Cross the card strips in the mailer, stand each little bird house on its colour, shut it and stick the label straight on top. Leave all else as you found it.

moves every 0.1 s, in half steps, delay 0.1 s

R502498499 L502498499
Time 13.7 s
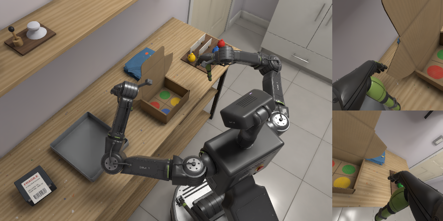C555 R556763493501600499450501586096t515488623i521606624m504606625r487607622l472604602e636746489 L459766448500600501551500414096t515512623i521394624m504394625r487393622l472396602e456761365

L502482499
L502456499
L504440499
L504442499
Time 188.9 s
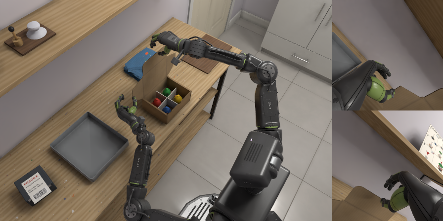C555 R496718483458584534435446553030t515524624i524569625m507569625r490540566l479539559e606709442 L464757444507500600600500493036t515479624i524428625m506427625r490460566l479461560e480785324

hold
R499498496 L499498496
L498496494
hold
hold
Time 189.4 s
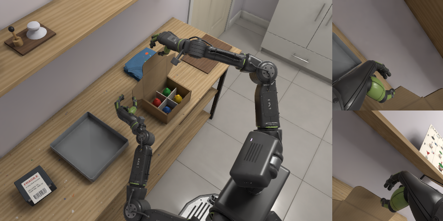C555 R496718483458584534435446553030t515524624i524569625m507569625r490540566l479539559e606709442 L464757444507500600600500493036t515479624i524428625m506427625r490460566l479461560e480785323

hold
R499512496t500504500i500498500m499498500
R497528497t501513497i499494499m499494498r500500498l500501499
R496536499t500505499i500498499m500497499r500501500l500501500
R496536499t501513496i499493498m500493498r500501498l500501498
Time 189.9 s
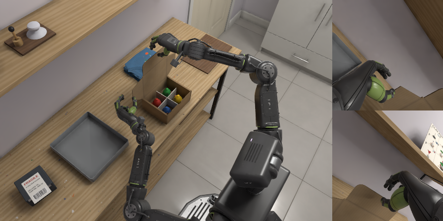C555 R495721483458584534435446553024t515528624i523567625m506567625r490540566l479539559e606710443 L463757443507500600600500493036t515479624i524428625m506427625r490460566l479461560e480785323

R495532497t499494502i501501501m500502502r500500501l500500501e498524515
R495526497502500499500m500502501
R497514499
hold
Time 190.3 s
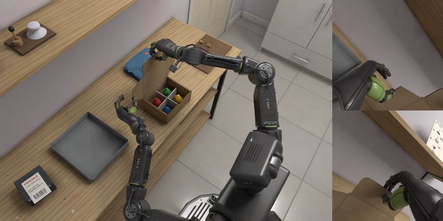C555 R494729484458584534435446553019t515531624i524565625m506565625r490540565l478539559e606714446 L463757444507500600600500493036t515479624i524428625m506427625r490460566l479461560e480785323

hold
Rt501507500i500494500m500496501
hold
Ri500494500m500495500
Rt500506500i500494500m500494500
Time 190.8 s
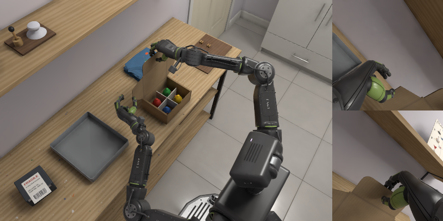C555 R494730484458584534435446552016t515532625i524562626m506563626r490540566l478539560e606714446 L463757443507500600600501493036t515479624i524428625m506427625r490460566l479461560e480785323

Rt500505500i500494500m500494500
Rt500505500i500494500m500494500
Rt500506499i500493499m500494499
R501498496t500501499i499499499m500494499
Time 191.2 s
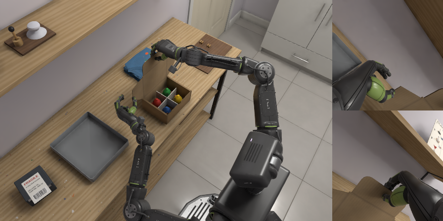C555 R494730484458584534435446552005t515537625i524556626m506557626r490540566l478539560e606714446 L463757443507500600600500493036t515479624i524428625m506427625r490460566l479461560e480785323

Rt500509497i498495498m500497498
Rt502521492i497490496m499493496r500500498l501500498
Rt504531486i497486494m499489493r500500497
Rt504532484i497484493m499487492l501500497
